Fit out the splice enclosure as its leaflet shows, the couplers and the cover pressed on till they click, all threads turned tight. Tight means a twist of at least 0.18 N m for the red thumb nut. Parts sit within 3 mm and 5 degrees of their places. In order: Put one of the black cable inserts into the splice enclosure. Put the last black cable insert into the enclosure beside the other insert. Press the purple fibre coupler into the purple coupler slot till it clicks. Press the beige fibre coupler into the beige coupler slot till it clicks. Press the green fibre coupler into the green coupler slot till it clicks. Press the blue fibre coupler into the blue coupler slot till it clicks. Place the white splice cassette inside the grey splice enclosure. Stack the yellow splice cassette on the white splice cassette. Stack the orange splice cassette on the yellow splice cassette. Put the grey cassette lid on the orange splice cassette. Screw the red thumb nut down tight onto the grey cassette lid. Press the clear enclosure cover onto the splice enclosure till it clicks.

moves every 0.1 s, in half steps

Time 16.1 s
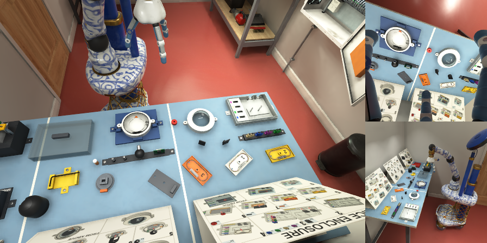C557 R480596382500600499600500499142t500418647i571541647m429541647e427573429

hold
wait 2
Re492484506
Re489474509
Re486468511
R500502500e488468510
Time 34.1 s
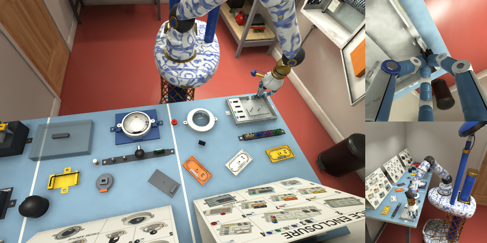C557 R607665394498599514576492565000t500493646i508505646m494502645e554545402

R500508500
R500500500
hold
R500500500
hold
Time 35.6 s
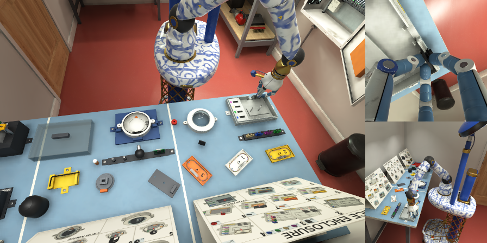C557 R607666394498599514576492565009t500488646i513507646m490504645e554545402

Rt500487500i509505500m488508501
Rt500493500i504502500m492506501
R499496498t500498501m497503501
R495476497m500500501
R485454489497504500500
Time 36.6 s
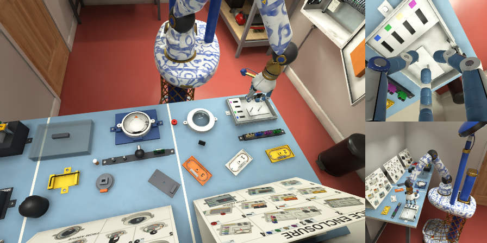C557 R586653375499600509584496553027t500478647i519511647m481510647e539535402

R395498410494522502500
R396500409494522502500
R398500411494522502500
R398500411493520501500
R396500409493520501500
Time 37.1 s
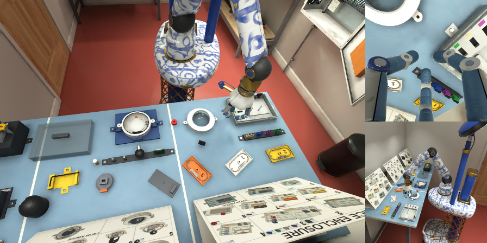C557 R561653354500600505593498538027t500478647i519511647m481510647e526534397

R394500409493520501500
R396502412494520502500
R400510414494518499500
R407522419494516499500e472526460
R432534440
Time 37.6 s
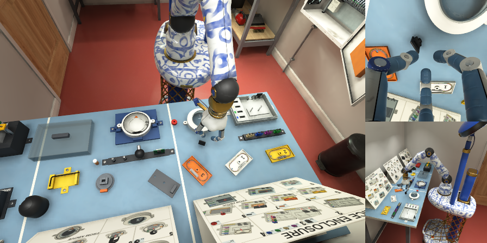C557 R533656329501600501598499521027t500478647i519511647m481510647e516538388

R461538465
R483526486
R495512497
R500500500498502501500
hold
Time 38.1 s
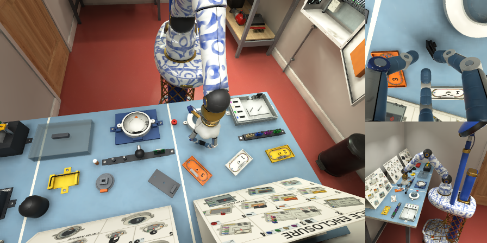C557 R529661326500600500598500520027t500478647i519511647m481510647e515542383

hold
R504514505
R505528509
R504532507
R501526504500502500500t500503500i497498500m503498500
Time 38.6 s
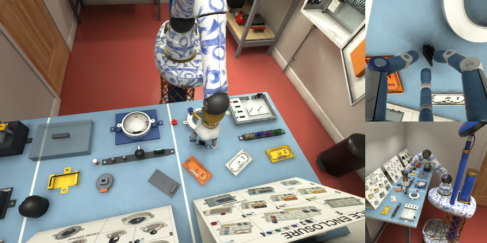C557 R530666327500600500598500520027t500478647i518511647m482510647e516544382

R501514502t500506500i495497500m505497500
R500506500i495497500m505497500
Rt500506500i495497500m506497500
Rt500505500i495497500m506497500
Rt500506500i495497500m506497500
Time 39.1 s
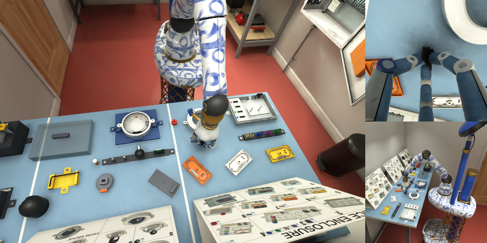C557 R530667327500600500598500519009t500487647i512507647m489506647e516545381

Rt500506499m506497499
Rt500501500i499500499m506497499
Rt500503498i493496496m505498497
Rt500505497i489494494m507497495
Ri490495495m507497495
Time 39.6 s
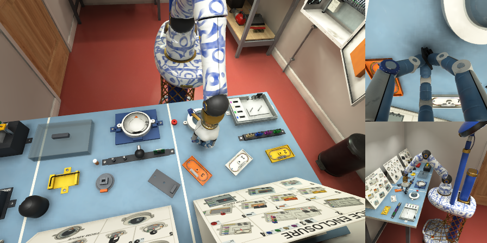C557 R530667327500600500598500519002t500491646i510505647m493503646e516545381

Rt500505498
hold
Ri492495496
hold
R500496500
R505476503500496500500
R513452513500494500500i491495495m507497496
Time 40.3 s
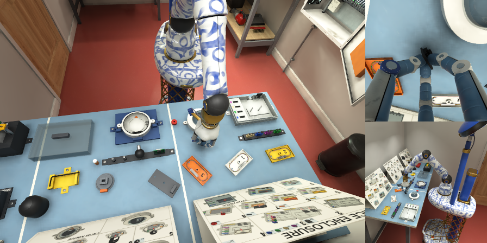C557 R530665327500600500598500520002t500491646i510506647m493503646e516544382

R535434533503490500500t500506497i490494494m508496495
R558432558503486500500i489493494m509496495
R577444574504482499500t500507496i488493493m511495494
R584458583506480501500t500508495i487492492
R590474587506478501500t500509495i486492491m512494492
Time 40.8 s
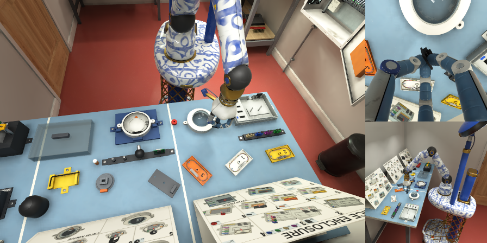C557 R546650342500600502594500533001t500492646i509505647m494502646e520533395

R593486587506478501500t500510495i485491491m513494492
R592494590507478499500i484491490m514493491
R592498590507478499500t500511494i483490489m515493490
R591500588506480498500
R592500590506480498500
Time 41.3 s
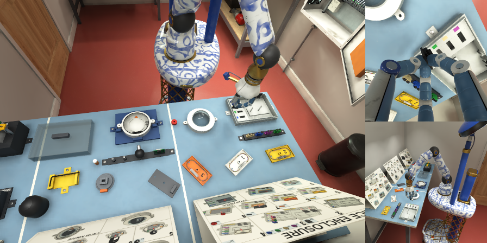C557 R570649366499600506586498550000t500492645i508504646m494502645e528530403

R592502590506480498500
R591506588504480499500
R587520584504482499500
R578534576506484498500
R553544552
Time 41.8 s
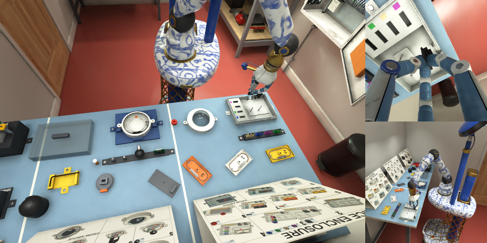C557 R593653388498599510577495564000t500492646i508505646m494502645e540534405

R531544529e539522497
R512528511
hold
hold
hold
